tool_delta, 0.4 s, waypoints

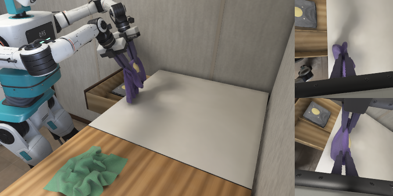R -97 419 988, 41 85 34, 90 -31 -31, 10. L -66 418 1082, 29 95 -10, 90 -30 -31, 8. Base. Camera 1417, 0 51 86, 100 1 0

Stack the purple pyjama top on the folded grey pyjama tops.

R501500499500500500496 L501500499500500500497 B483499632
